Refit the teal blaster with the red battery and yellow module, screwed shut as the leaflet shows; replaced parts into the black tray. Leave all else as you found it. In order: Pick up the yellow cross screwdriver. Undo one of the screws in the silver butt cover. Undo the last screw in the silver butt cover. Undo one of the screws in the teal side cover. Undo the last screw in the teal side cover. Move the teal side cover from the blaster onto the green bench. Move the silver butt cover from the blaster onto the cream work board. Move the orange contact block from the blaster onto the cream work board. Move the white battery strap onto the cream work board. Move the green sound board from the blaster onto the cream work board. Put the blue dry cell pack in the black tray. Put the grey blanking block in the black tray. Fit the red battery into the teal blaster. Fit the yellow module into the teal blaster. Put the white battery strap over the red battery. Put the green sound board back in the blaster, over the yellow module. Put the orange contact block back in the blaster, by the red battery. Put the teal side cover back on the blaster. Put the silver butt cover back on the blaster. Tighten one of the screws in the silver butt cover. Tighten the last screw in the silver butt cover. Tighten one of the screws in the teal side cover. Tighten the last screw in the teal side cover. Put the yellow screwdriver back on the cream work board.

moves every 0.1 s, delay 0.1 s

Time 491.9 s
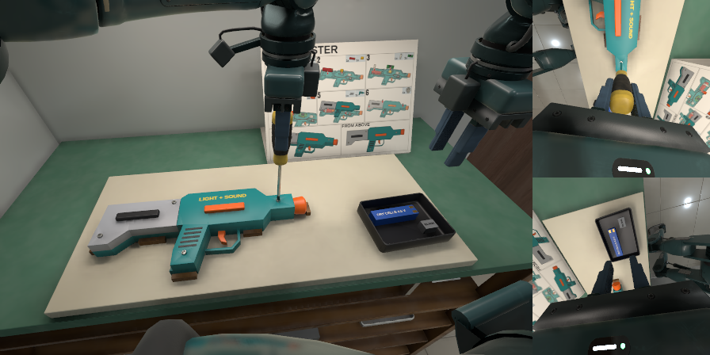C543 R568563328499600500512500401030e621538284 L505564336500600500514500599029e451506284 E481543

L499502499500552500500e495506503
L499502500500559500500
L499502500500561501500
L499502500500561501500e496507504
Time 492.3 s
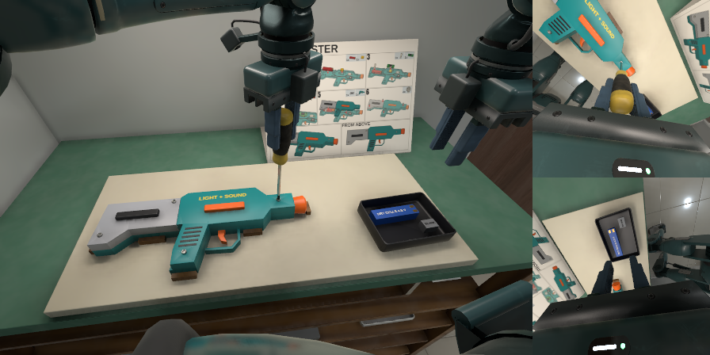C543 R568563328499600500512500401030e621538284 L505563336500600501578499562029e449508285 E481543

L499502501500562501500
L499502501500562501500
L499502501500562501500e498508503
L499502501500562500500
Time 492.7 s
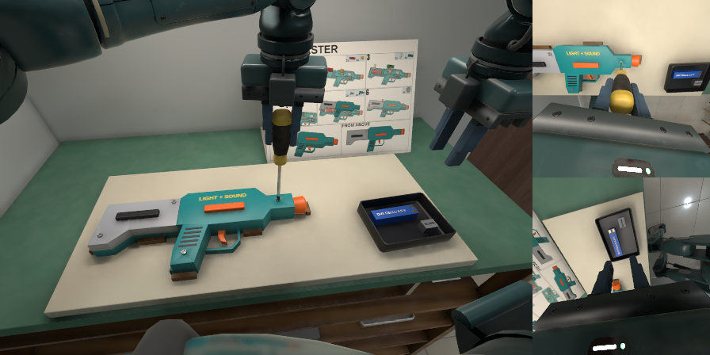C543 R568563328499600500512500401030e621538284 L505564336500600500595500468029e447512287 E481543

L499502501500562501500e499507503
L499502501500562501500
L500503501500562501500e500506502
L500503501500562501500
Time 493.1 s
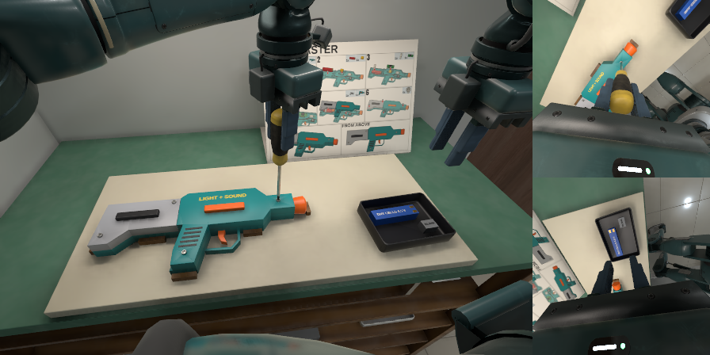C543 R568563328499600500512500401030e621538284 L505564336500600500534500406029e447515288 E481543

L500503501500562501500
L500503502500562501500e501506502
L500503501500562500500
L501503501500562501500
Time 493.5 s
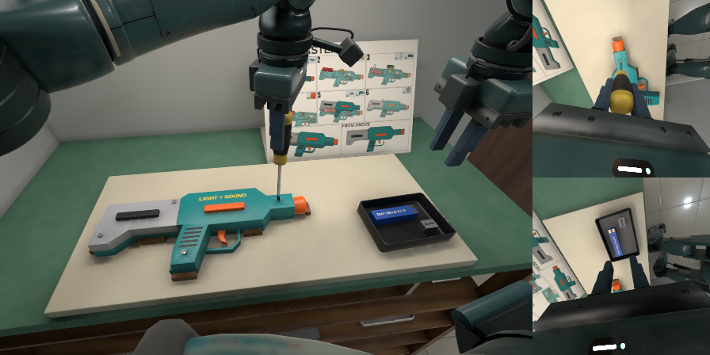C543 R568563328499600500512500401030e621538284 L505564337500600500448500414029e447518289 E481543

L501503501500562501500e502505501
L501503501500562501500
L501503500500562500500
L500503500500558500500e499504502
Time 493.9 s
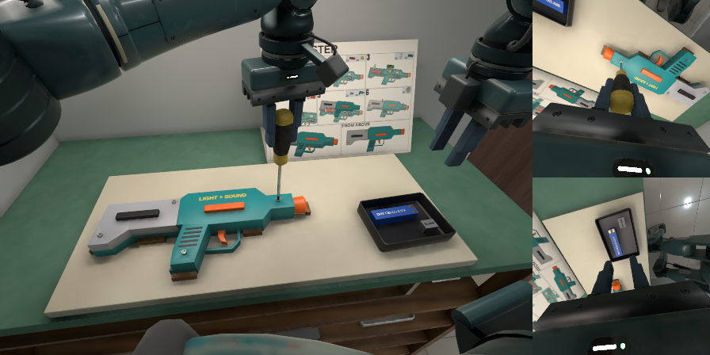C543 R568563328499600500512500401030e621538284 L505564337499600500401500487029e448520289 E481543

L500503500500537500500
L500503500500515500500
hold
hold
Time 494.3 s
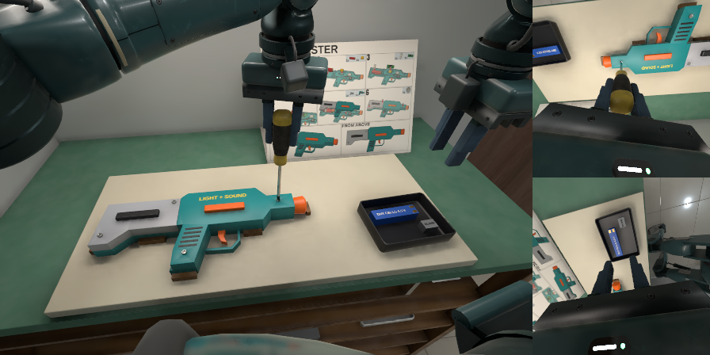C543 R568563328499600500512500401030e621538284 L505564337500600501402500520029e447520289 E481543

L500500501
L500497501499496500500
L500497501500475500500
L499498500500453500500e501495499
L498499500500443500500
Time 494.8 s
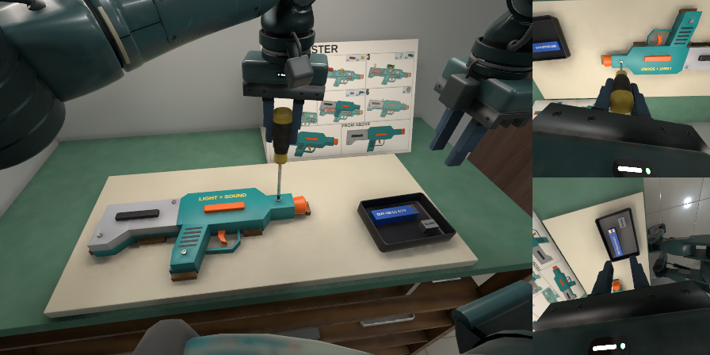C543 R568563328499600500512500401030e621538284 L505563337500600500400500496029e448519289 E481543

L499499500500441500500
L499499500500440500500e499495498
L499500500500440500500
L499500500500440499500
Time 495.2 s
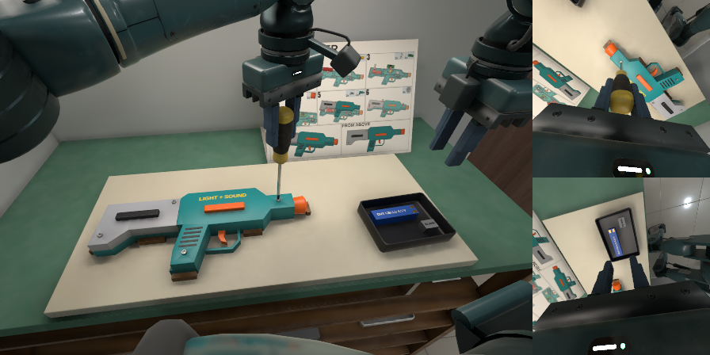C543 R568563328499600500512500401030e621538284 L505563337500600500439499421029e448517288 E481543

L500500499500441499500e498494498
L500499499500440500500
L500499499500440500500
L500500499500441500500e500493497
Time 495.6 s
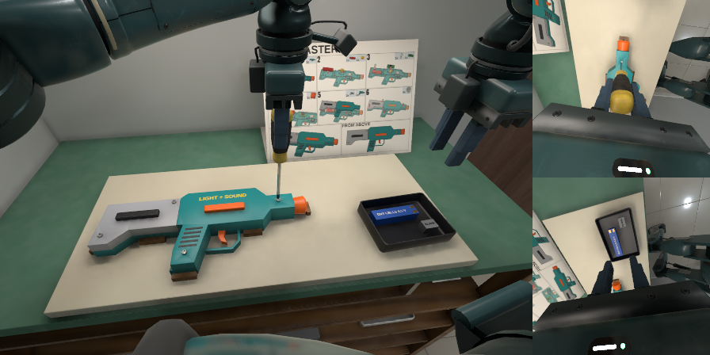C543 R568563328499600500512500401030e621538284 L505563337500600500521500402029e447515288 E481543

L500500499500440499500
L501499499500440499500
L500500499500440500500e501493497
L500500500500440500500
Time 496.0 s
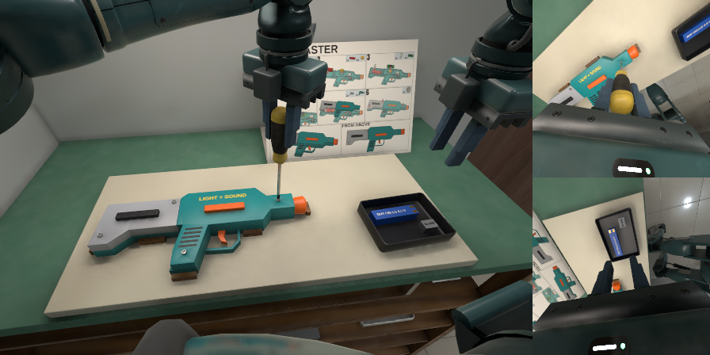C543 R568563328499600500512500401030e621538284 L505563336500600500588500453029e448512287 E481543

L501499499500440499500e502492497
L501499499500440499500
L501499500500440499500e504491496
L501500500500441499500
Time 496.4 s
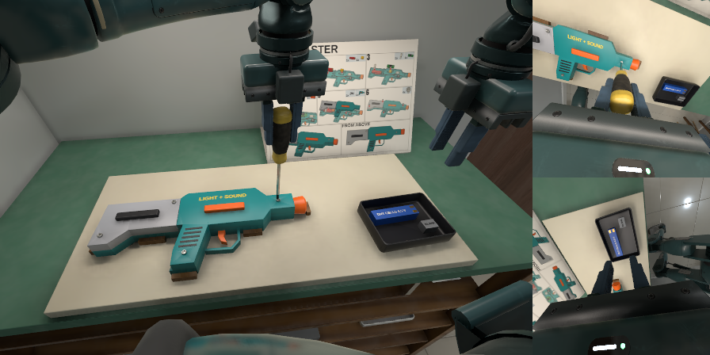C543 R568563328499600500512500401030e621538284 L505563336500600500593500538029e449509285 E481543

L501499501500440500500
L501500501500440500500e506493496
L501500501500443499500
L501503500500464499500
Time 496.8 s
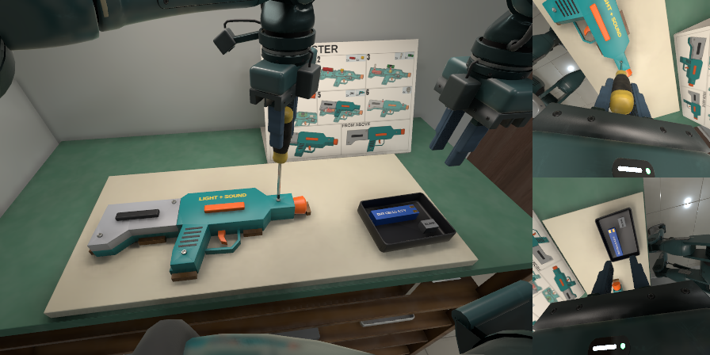C543 R568563328499600500512500401030e621538284 L505563336500600500540500591029e450507284 E481543

L500506500500490500500
L499505500500517501500
L500503499500538500500e496503501
L499502499500552500500
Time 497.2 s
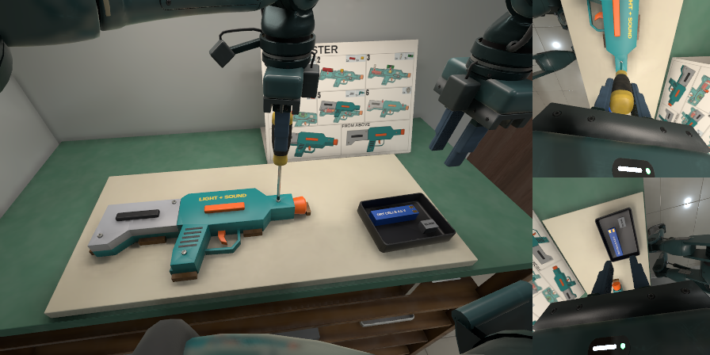C543 R568563328499600500512500401030e621538284 L505564336500600500527500596029e450507284 E481543

L499503500500559500500
L499503500500562501500e495509504
L499503500500562501500
L499503501500562501500e497508504
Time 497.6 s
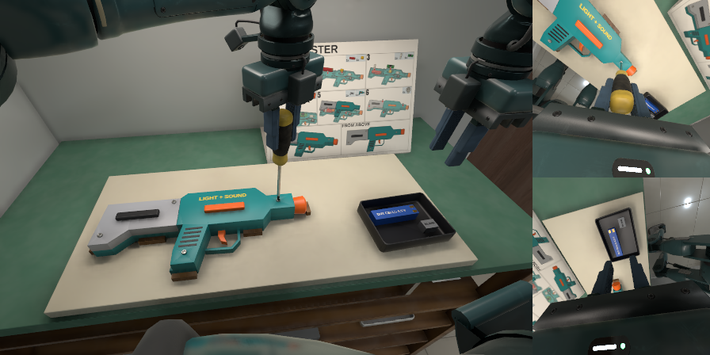C543 R568563328499600500512500401030e621538284 L505564336500600501584499554029e449509286 E481543

L498503501499563501500
L498503501500562501500e497507503
L499503501500563501500
L499503501500563501500
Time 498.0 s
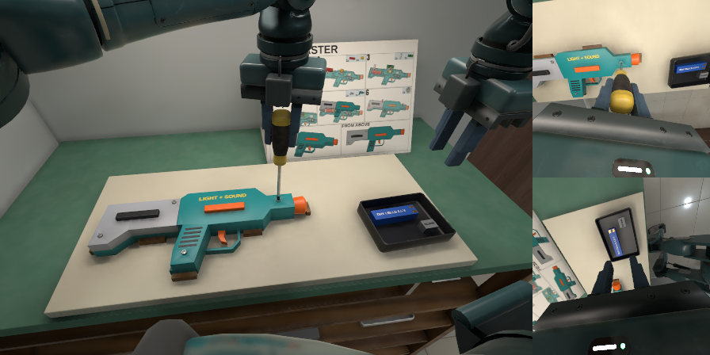C543 R568563328499600500512500401030e621538284 L505564336501600500591499458029e447513287 E481543

L499503501500563501500e499507503
L499503501500562501500
L500503501500562501500
L500504502500563501500e501507502
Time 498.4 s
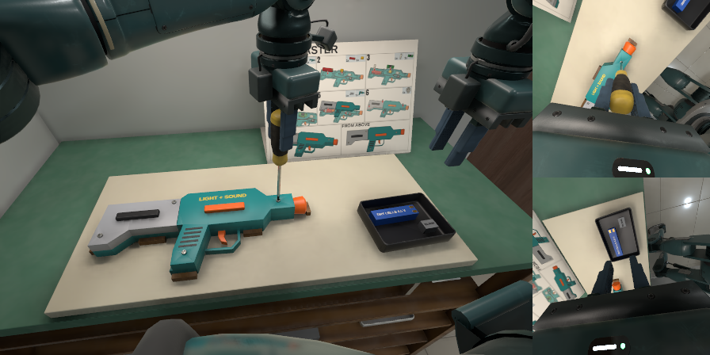C543 R568563328499600500512500401030e621538284 L505564336500600500524500403029e447517288 E481543

L500504502500562501500e501505501
L500504501500562500500e499505501
L500504501500563501500e501506502
L501504501500563501500e500507501
